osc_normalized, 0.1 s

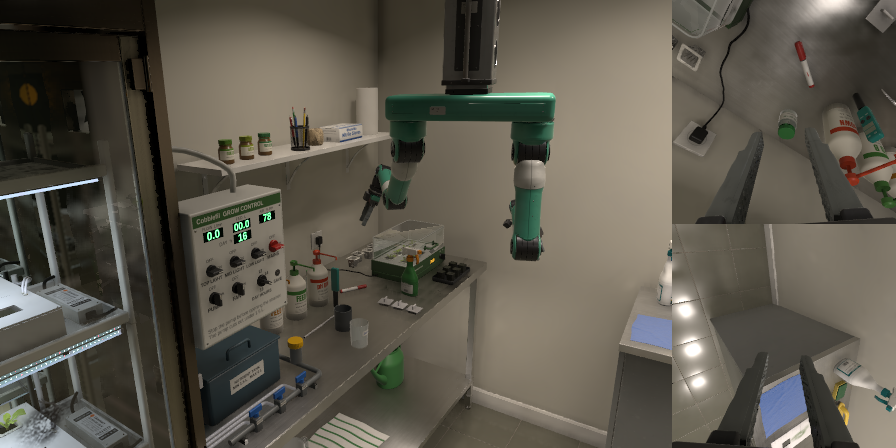R 250 -256 1195, 45 -32 -84, 76 -36 54, 33. L 363 493 1229, -7 39 -92, -86 -49 -14, 43. Base. Camera -1730 -237 1869, 89 37 -28, 37 -93 -3

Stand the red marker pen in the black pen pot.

[0.001, 0.000, -0.048, 0.000, 0.000, 0.000, 0.17, 0.001, 0.000, -0.047, 0.000, 0.000, 0.000, -0.08, 0.000, 0.000, 0.000]
